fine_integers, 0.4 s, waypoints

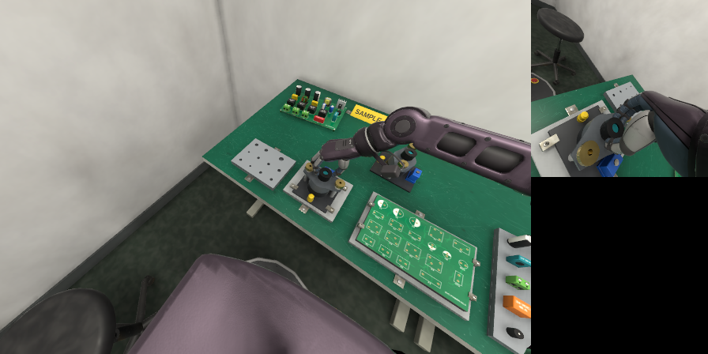R 429 32 853, 0 0 -100, -23 97 0, 30, tips 13 17 105, 20 59 106, 5 59 106, -8 34 55, -18 32 50. Base. Camera 111 34 1250, 47 28 -84, 51 -86 0
42851,3165,85254,-3583,31199,34,2975,1259,1673,10489,2002,5949,10580,524,5868,10590,-847,3389,5519,-1756,3237,5031,0,0,0

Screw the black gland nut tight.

42851,3165,85254,-3512,31183,28,1144,1566,4710,9425,1807,4508,10195,426,4508,9993,-847,3389,5319,-1756,3237,4831,15,1,-3
